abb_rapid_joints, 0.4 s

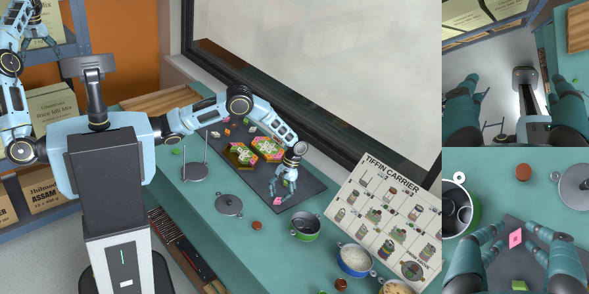R joints 25 131 -120 80 -21 60 44, -133 -629 68, -21 27 -94, 78 63 1, 32, tips 19 -24 131, 19 24 131, -19 25 131, -19 -25 131. L joints 143 9 -134 42 -33 111 -67, 511 164 438, 0 0 -100, 0 -100 0, 112, tips 19 66 131, 19 -66 131, -19 -66 131, -19 66 131. Torso joints 633. Base. Camera -946 9 1083, 71 -32 -62, -35 -93 8
T_ROB_R: MoveAbsJ [24.9,131.3,-120.3,79.7,-20.5,59.8,44.3], vmax, fine, tool0;
T_ROB_R: g_MoveTo 31.7;
T_ROB_R: Set_thumb [18.6,-23.9,131.2];
T_ROB_R: Set_index [18.6,24.0,131.2];
T_ROB_R: Set_middle [-18.6,24.6,131.1];
T_ROB_R: Set_ring [-18.6,-24.5,131.1];
T_ROB_L: MoveAbsJ [143.0,8.7,-134.4,42.0,-33.4,111.2,-67.3], vmax, fine, tool0;
T_ROB_L: g_MoveTo 111.7;
T_ROB_L: Set_thumb [18.6,66.1,131.0];
T_ROB_L: Set_index [18.6,-66.1,131.0];
T_ROB_L: Set_middle [-18.6,-66.1,131.0];
T_ROB_L: Set_ring [-18.6,66.1,131.0];
Set_torso [632.7];
Set_base [0.0,0.0,0.0];

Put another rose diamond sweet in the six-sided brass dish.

T_ROB_R: MoveAbsJ [27.0,127.9,-122.9,78.8,-19.9,57.0,44.5], vmax, fine, tool0;
T_ROB_R: Set_thumb [18.6,-23.5,131.0];
T_ROB_R: Set_index [18.6,23.9,131.2];
T_ROB_R: Set_middle [-18.6,24.9,131.0];
T_ROB_R: Set_ring [-18.6,-25.1,131.1];
